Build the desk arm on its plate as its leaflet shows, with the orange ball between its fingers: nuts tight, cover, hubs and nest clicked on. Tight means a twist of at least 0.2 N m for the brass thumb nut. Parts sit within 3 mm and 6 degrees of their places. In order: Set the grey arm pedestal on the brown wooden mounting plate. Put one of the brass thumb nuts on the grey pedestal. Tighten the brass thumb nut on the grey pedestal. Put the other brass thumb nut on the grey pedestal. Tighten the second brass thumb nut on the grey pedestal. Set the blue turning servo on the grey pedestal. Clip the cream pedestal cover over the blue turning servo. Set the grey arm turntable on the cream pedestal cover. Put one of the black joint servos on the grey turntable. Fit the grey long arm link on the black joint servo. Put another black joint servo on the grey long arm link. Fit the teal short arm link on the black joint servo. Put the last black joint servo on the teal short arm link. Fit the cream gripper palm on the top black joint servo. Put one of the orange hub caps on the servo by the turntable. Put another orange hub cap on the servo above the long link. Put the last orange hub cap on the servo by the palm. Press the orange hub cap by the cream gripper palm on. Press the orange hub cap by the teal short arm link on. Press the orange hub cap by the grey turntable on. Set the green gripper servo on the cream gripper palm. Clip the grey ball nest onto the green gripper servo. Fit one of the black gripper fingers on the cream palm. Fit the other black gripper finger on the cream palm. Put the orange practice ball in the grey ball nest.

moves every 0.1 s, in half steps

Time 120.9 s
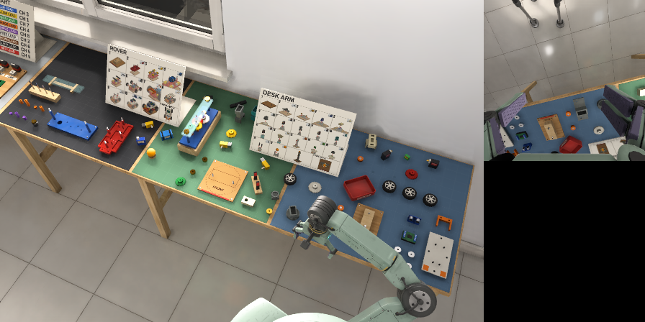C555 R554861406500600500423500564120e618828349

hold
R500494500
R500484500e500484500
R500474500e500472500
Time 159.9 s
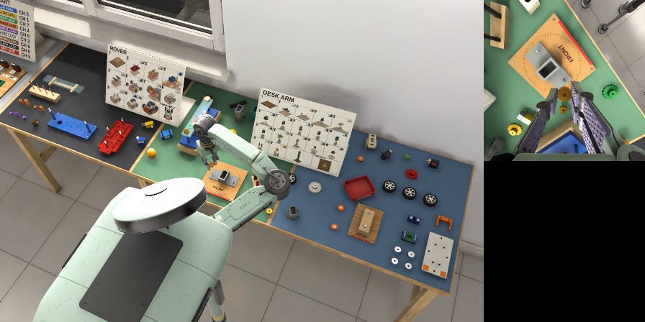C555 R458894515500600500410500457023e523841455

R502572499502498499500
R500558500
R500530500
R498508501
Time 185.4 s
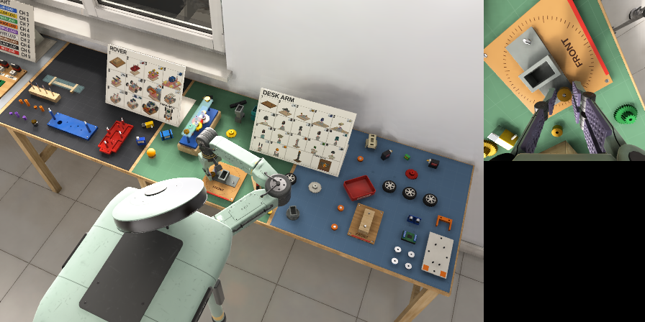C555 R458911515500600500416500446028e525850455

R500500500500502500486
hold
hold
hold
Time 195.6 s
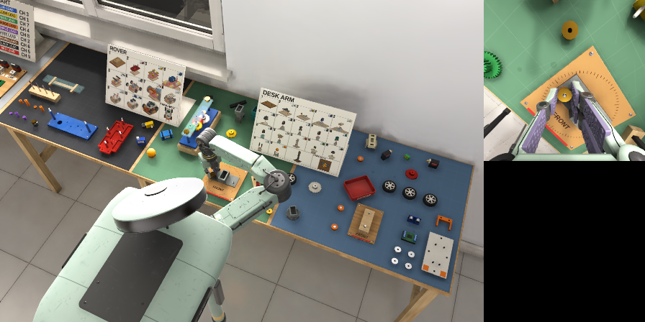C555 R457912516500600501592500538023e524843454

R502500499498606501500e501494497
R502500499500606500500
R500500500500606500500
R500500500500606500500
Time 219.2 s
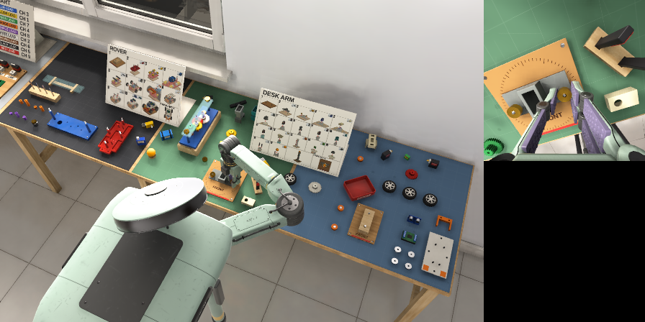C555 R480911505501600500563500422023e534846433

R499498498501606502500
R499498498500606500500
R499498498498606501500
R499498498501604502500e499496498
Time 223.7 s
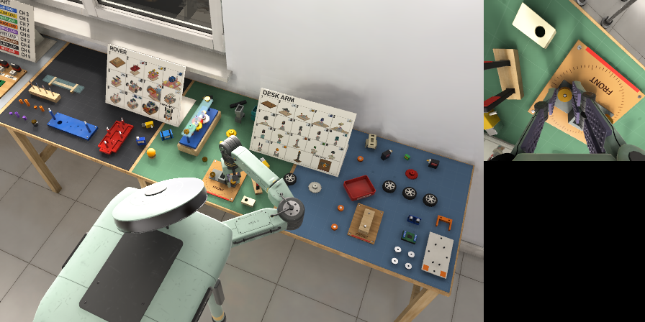C555 R481911505500600500404500471028e535854433

R498500501500478500500
hold
hold
R497500499500500500486
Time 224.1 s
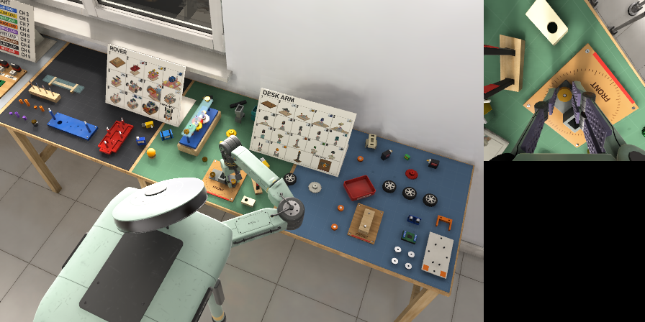C555 R480911505500600500408500462028e535854433

hold
hold
hold
hold
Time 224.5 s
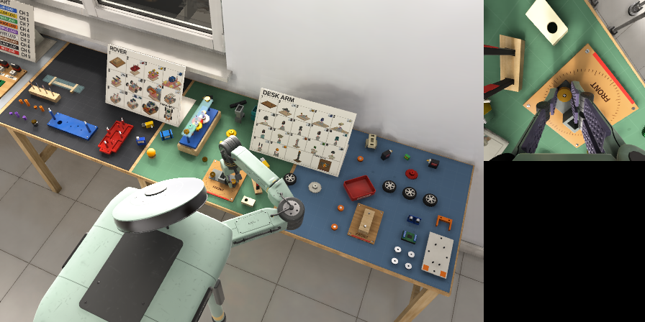C555 R480911505500600500408500462023e535854433

hold
hold
hold
R498500501500508500500
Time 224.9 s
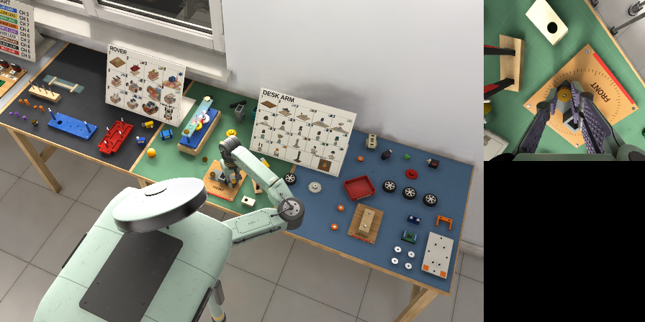C555 R480911505500600500408500462023e535854433

R498500501500544500500e499502503
R498500501498584501500
R498500501500602500500
R498500501500608500500
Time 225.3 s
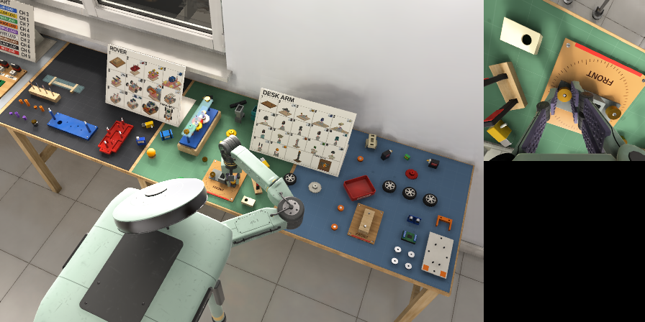C555 R480911505501600500401501512023e535853433

R498500501500610500500e502504499
R500500500501608502500
R500500500501606502500
R500500500500606500500
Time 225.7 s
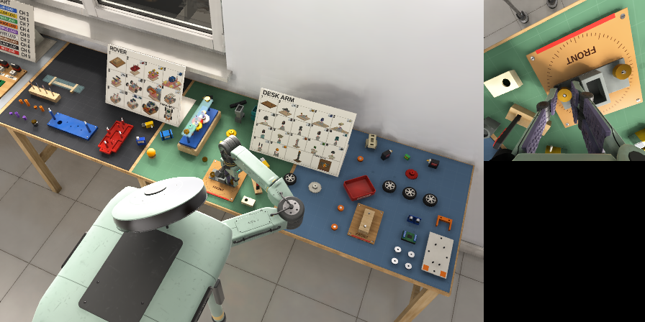C555 R480911505500600500440500580023e535853433

R500500500500606500500
R500500500500608500500
R500500500500604500500
R500500500500604500500
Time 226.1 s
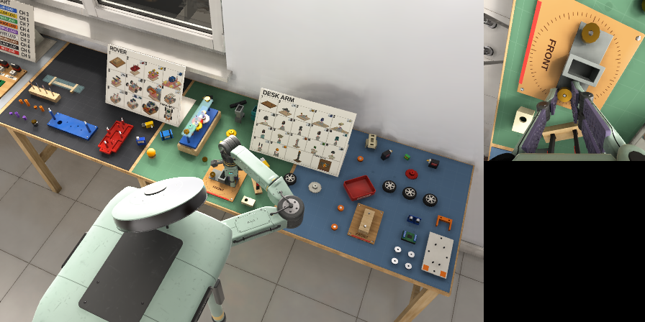C555 R480911505500600500515500599023e534852433

R500500500500606500500
R500500500500604500500
R500500500500608500500
R500500500500604500500e501498497
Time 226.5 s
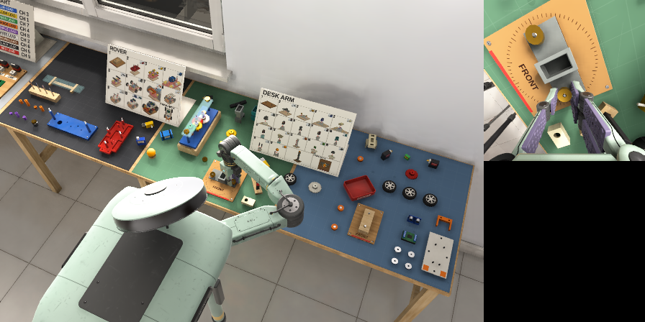C555 R480911505500600500581500558023e534849433

R500500500500606500500
R499500498500604500500
R499500498500604500500
R499500498500604500500
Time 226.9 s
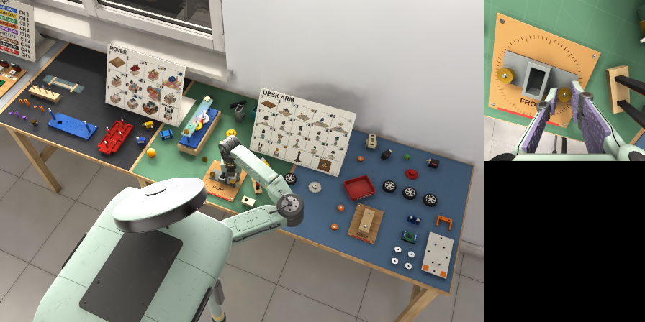C555 R480911505500600500598500482023e534848433

R499498498500606500500
R499498498500606500500e501498497
R499498498500604500500
R499498498501606502500
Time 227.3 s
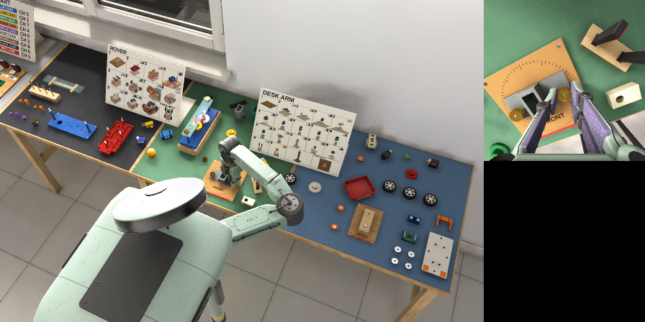C555 R480912505501600500556500417023e534846433

R499498498501608502500
R499498498500606500500
R499498498500604500500
R499498498500598500500
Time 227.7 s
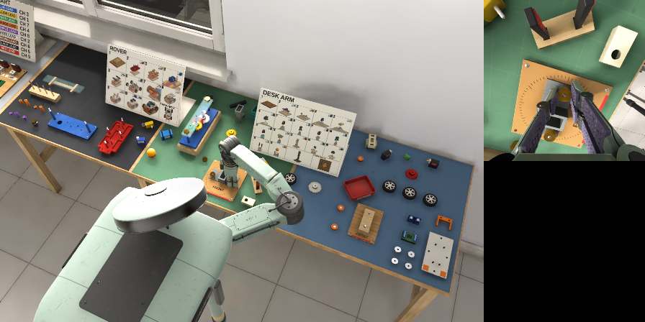C555 R480912505501600500479500402023e534843433

R499498498500560500500
hold
hold
R497498499500500500500
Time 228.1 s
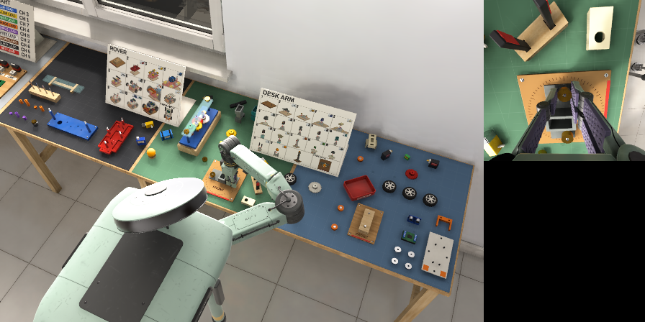C555 R480912505501600500454501411023e534842433

hold
hold
R499498498500498500510
R499498498501498502505
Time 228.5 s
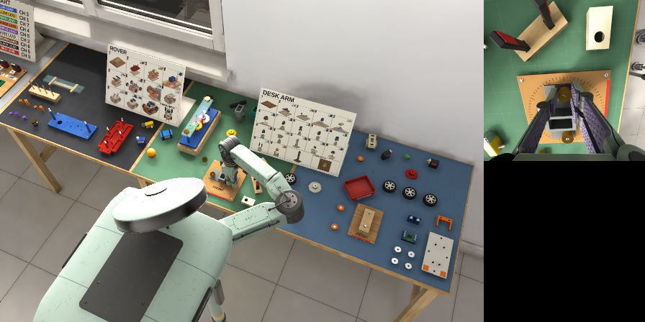C555 R480912505501600500453500412024e534842433

hold
R500500500500500500500
hold
hold
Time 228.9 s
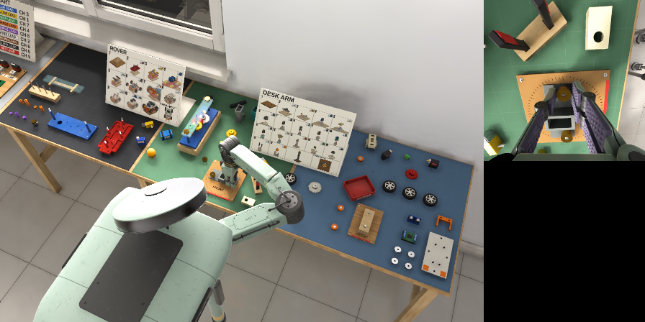C555 R480911505500600500453500412028e534842432

R501502502500492500500
R501502502500456500500e504514498
R500500500500416500500
R502500499500396500500
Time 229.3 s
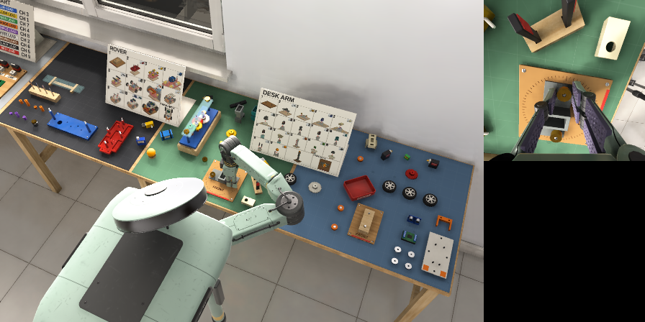C555 R480912505500600500485500401028e534844432

R500500500500396500500
R500500500500396500500
R500500500500396500500
R500500500500396500500
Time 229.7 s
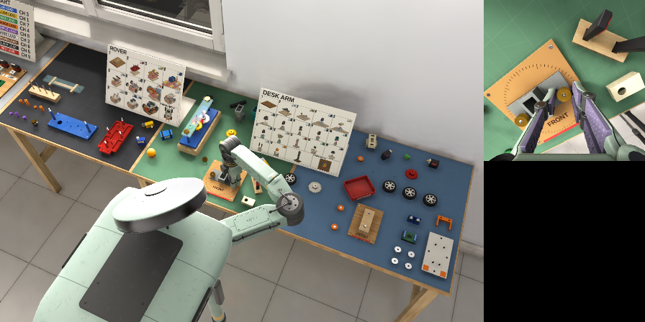C555 R480912505500600500560500420028e534846433

R500500500502394499500e502516499
R500500500502394499500
R500500500500396500500
R500500500499394498500
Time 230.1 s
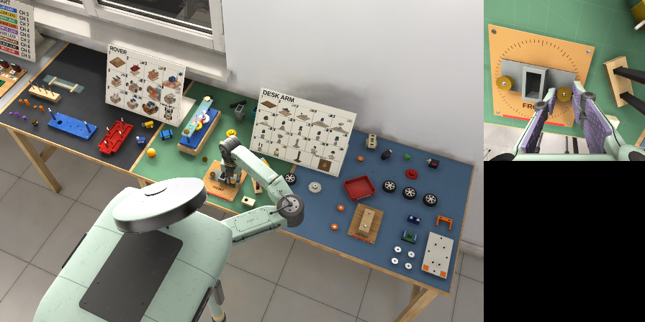C555 R480912505500600500599500487028e534848433

R500500500500396500500
R500500500500394500500
R500500500500394500500
R500500500500396500500e502516499
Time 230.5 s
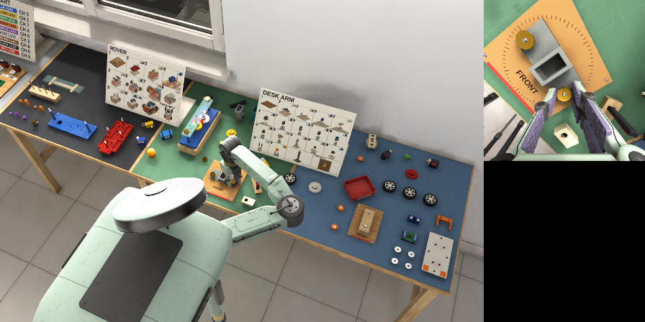C555 R480911505500600500579500561028e534849433

R500500500500394500500
R499502498500396500500
R500500500500394500500
R500500500500396500500
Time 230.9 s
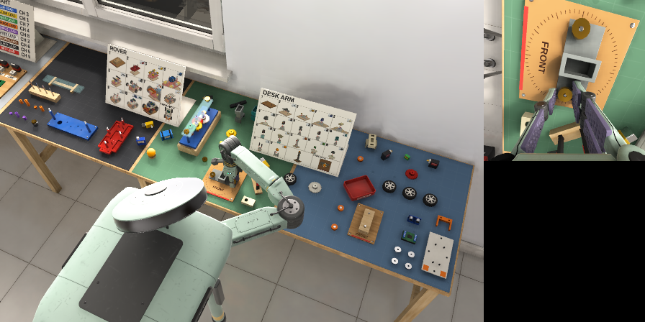C555 R480912505500600500511500599028e535852433

R500500500500394500500
R500500500500394500500
R500500500500394500500
R498500501500394500500e502514499
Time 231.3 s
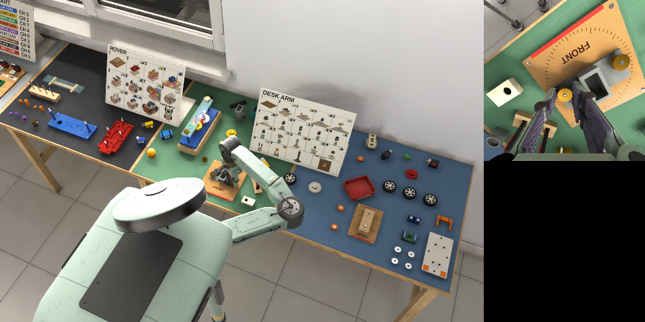C555 R480912505500600500437500578028e535852433

R500500500502394499500
R500500500500392500500
R500500500500394500500
R500500500500396500500
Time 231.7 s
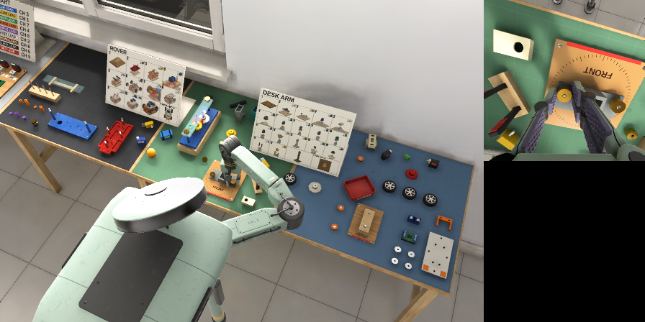C555 R480912505500600500400500508028e535854433

R500500500500402500500
R500500500500440500500
R498500501
hold
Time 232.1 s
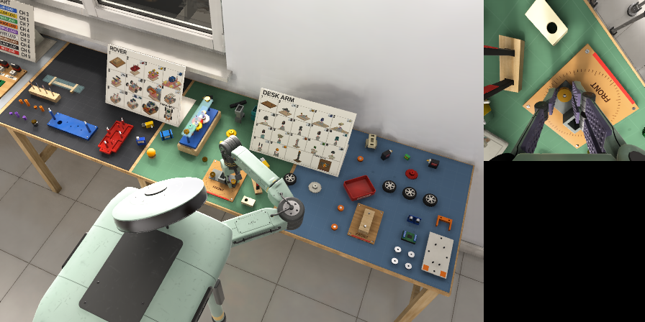C555 R480912505500600500408500462028e535854433

hold
R498500501500500500486
hold
hold
hold
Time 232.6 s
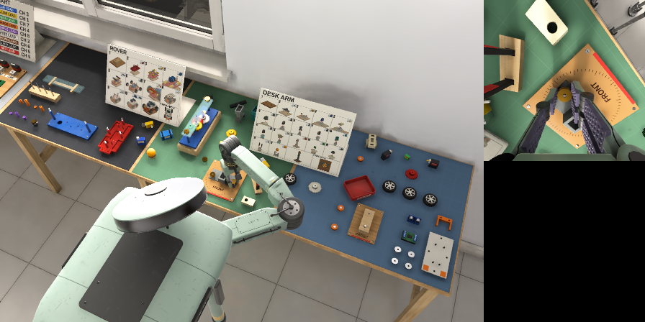C555 R480912505500600500408500462024e535854433

hold
hold
hold
hold
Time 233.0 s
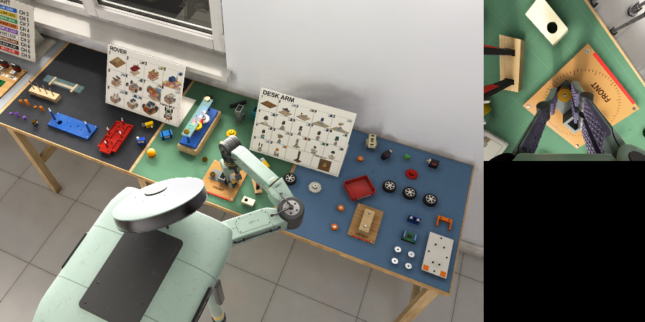C555 R480912505500600500407500462023e535854433

R497500499500508500500
R497500499500544500500
R497500499500584500500e500500500
R497500499500602500500
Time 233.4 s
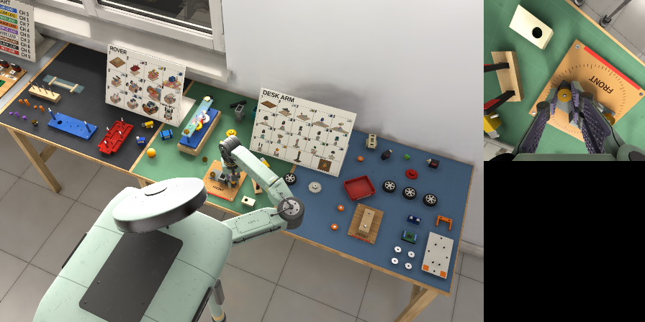C555 R480912505500600500400500493023e535854433

R498500501500606500500
R498500501500606500500
R498500501500608500500e499500503
R498500501500608500500
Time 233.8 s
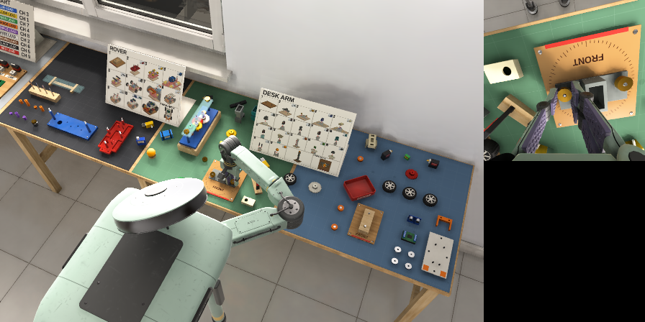C555 R480912505500600500425500566023e535853433

R500500500500608500500
R500500500500606500500
R500500500500606500500
R500500500500608500500e500496500
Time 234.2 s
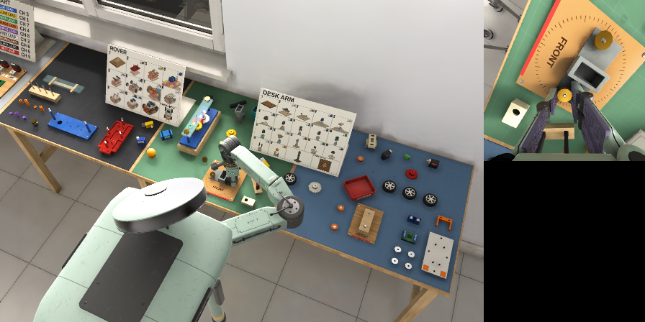C555 R480912505500600500495500600023e534851433

R500500500500606500500
R500500500500606500500
R500500500500608500500
R500500500500604500500e500498500
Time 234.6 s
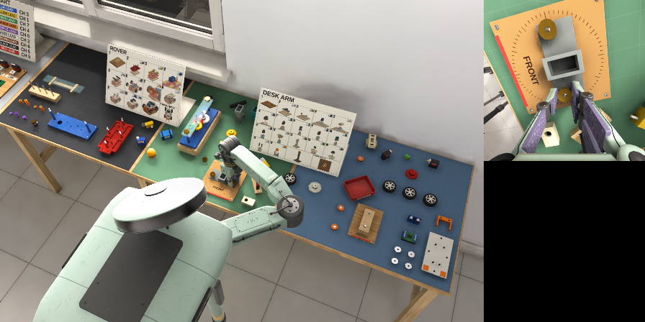C555 R480912505500600500569500573023e534850433

R500500500500606500500
R500500500500604500500
R500498500500608500500
R499498498500606500500
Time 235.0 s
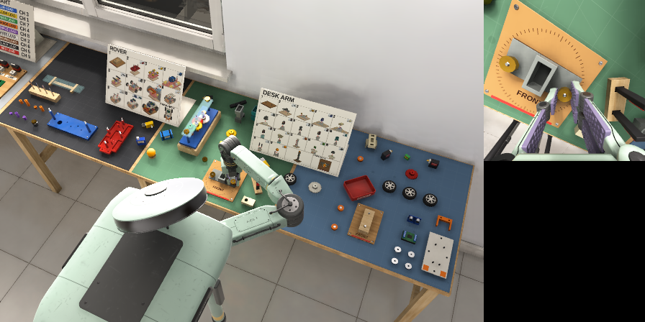C555 R480912505500600500600500502023e534849433

R499498498500606500500e501494497
R499498498500604500500
R499498498500606500500
R499498498500604500500
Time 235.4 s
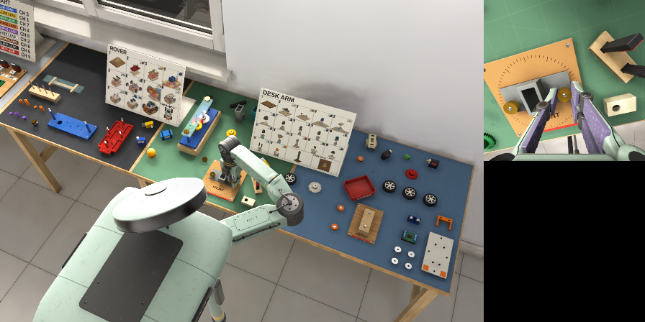C555 R480912505501600500570500429023e534847433

R499498498501604502500
R499498498501606502500
R499498498500608500500e501496497
R499498498500606500500
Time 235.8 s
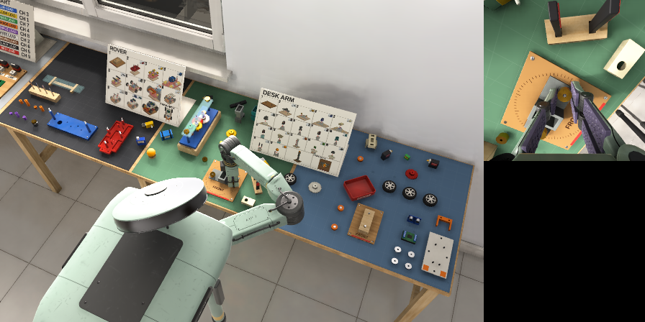C555 R480912505501600500498500400023e534845433

R499498498500596500500
R499498498501560502500
hold
hold
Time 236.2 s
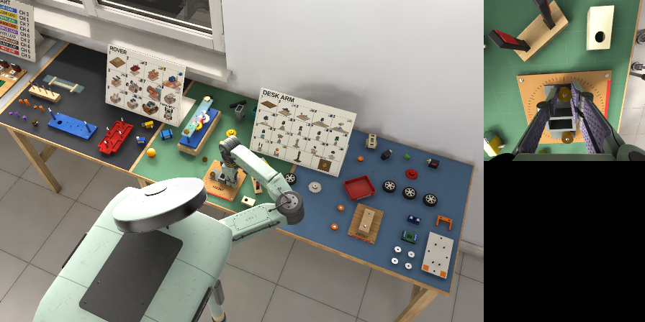C555 R480912505500600500453500412023e534843432

hold
R497498499500500500510
R497498499500500500505
hold
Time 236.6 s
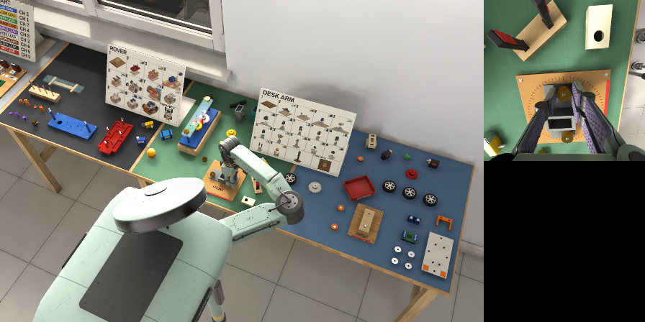C555 R480912505500600500453500412030e534843433

hold
hold
R502502499
R502502499500476500500
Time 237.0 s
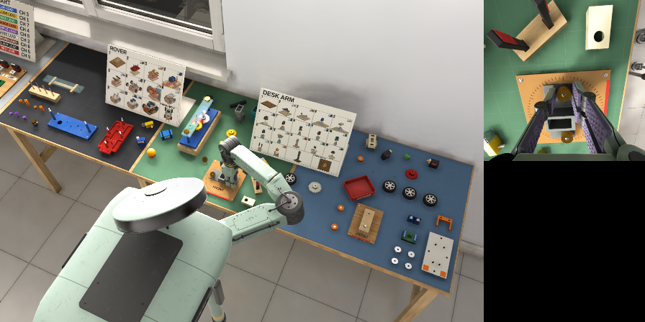C555 R480912505500600500455500411028e534843432

R502500499500434500500
R500500500500404500500
R500500500500396500500
R500500500500394500500
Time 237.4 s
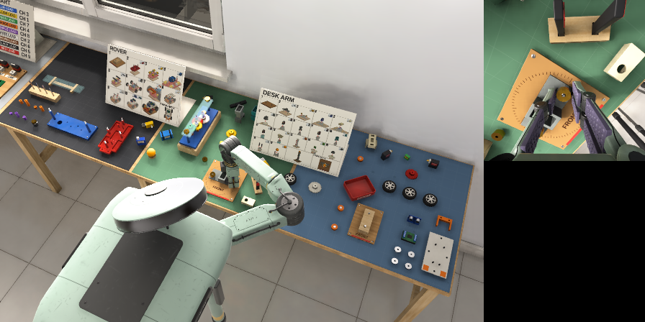C555 R480912505500600500523500403028e534845432

R500500500500396500500
R500500500500394500500e501516502
R500500500500392500500
R500500500502394499500
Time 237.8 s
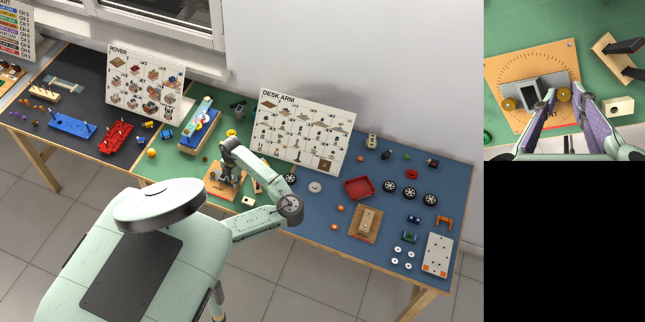C555 R480912505500600500586500450028e534848432

R500500500502394499500
R500500500500396500500
R500500500500394500500
R500500500500396500500
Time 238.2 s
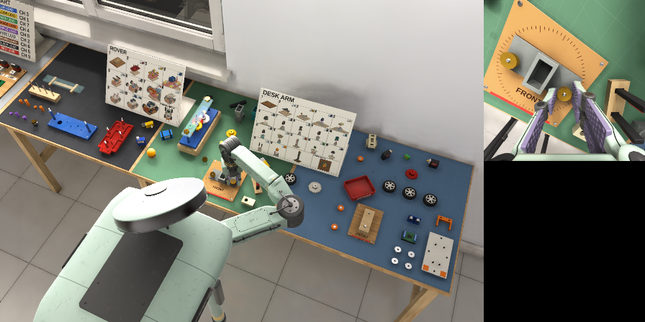C555 R480912505500600500597500526028e534849432

R500500500499396498500e500512504
R500500500500394500500
R500502500500394500500
R500500500500394500500
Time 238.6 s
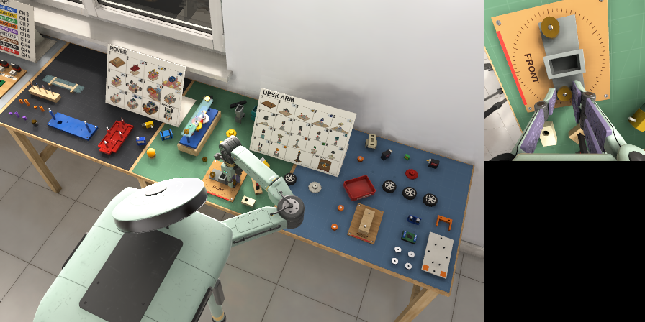C555 R480912505500600500549500587028e535851433

R500500500500394500500
R500500500500396500500
R500500500500394500500
R500500500500394500500
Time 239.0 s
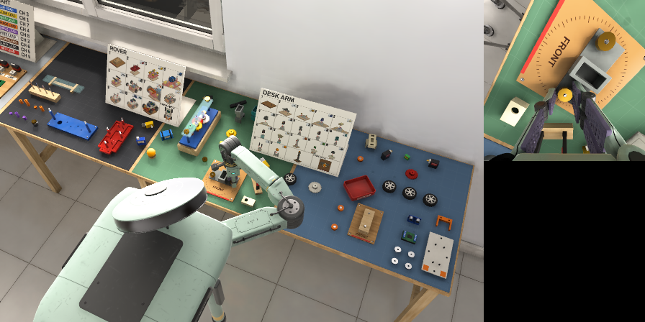C555 R480912505500600500472500596028e535852433

R500500500500396500500
R498500501500394500500e502514499
R498500501500394500500
R500500500500394500500
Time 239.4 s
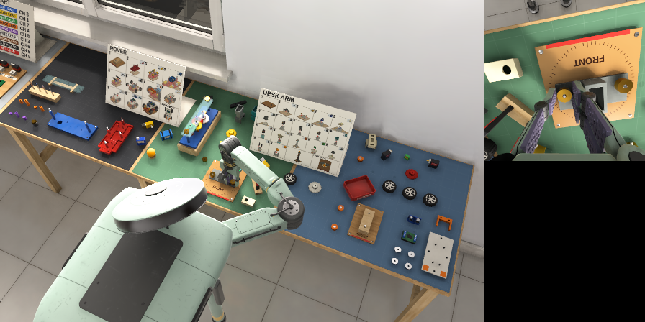C555 R480912505500600500412500547028e535854433

R502500499500394500500
R500500500500420500500
R498500501500462500500
R498500501500490500500
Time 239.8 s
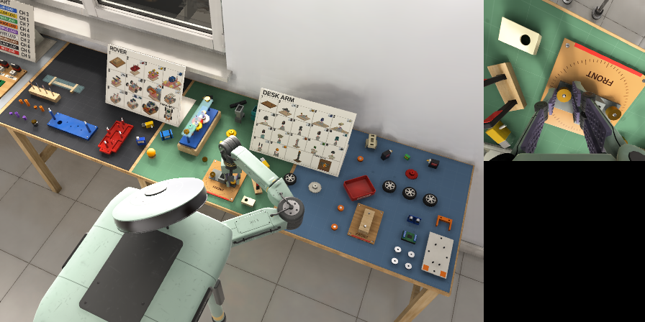C555 R480912505500600500400500502028e535854433

R500500500
hold
R500500500500502500486
hold
hold
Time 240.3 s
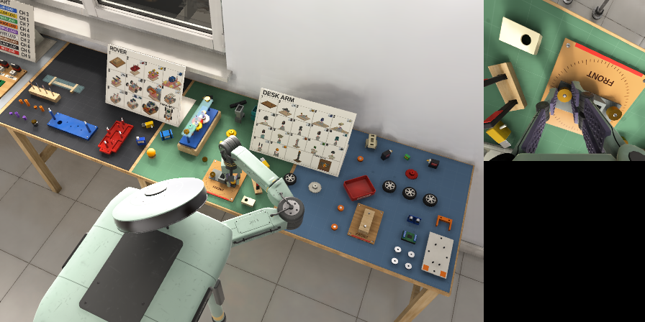C555 R480912505500600500400500502024e535854433

hold
hold
hold
hold
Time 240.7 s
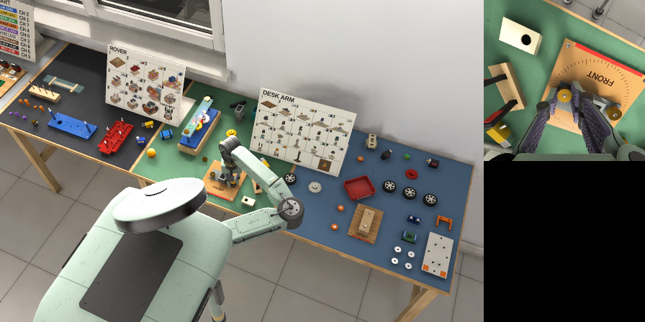C555 R480912505500600500400500502023e535854433

hold
hold
hold
R498500501500544500500
R498500501500588500500
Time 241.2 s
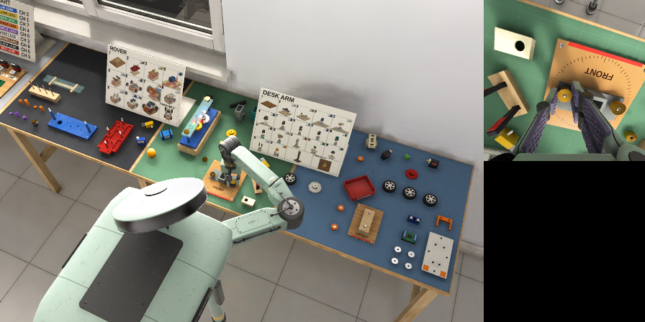C555 R480912505500600500403500524023e535854433

R498500501500604500500
R498500501500608500500e500498500
R500500500500606500500
R500500500500604500500
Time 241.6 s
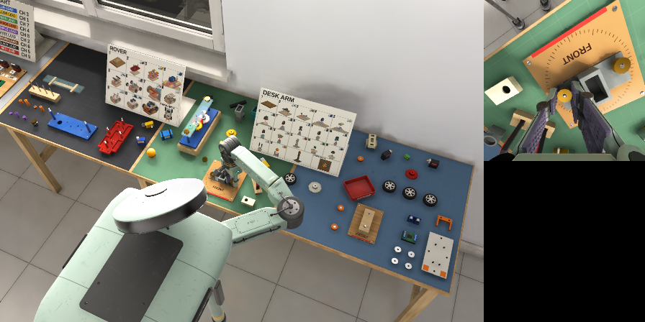C555 R480912505500600500450500586023e535853433

R500500500500604500500e500498500
R500500500500604500500
R500500500500606500500
R500500500500608500500
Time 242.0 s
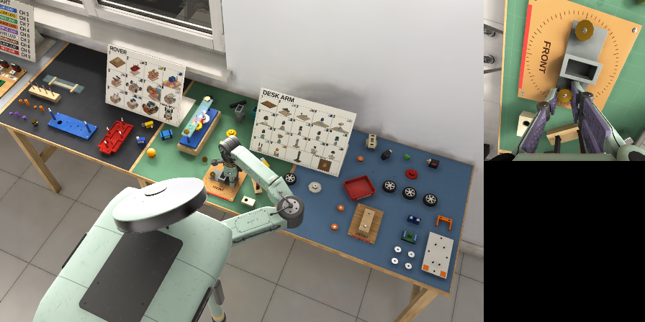C555 R480912505500600500526500597023e534852433

R500500500500608500500
R502500499500606500500e501498497
R502500499500604500500
R502500499500604500500
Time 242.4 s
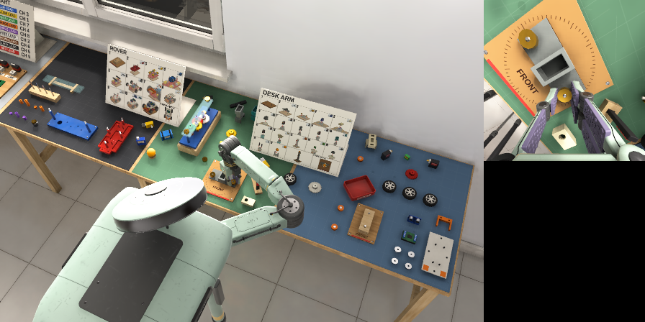C555 R480912505500600500588500548023e534850433

R501500497500606500500
R501498497500604500500
R501498497498608501500
R499498498498604501500e500496500
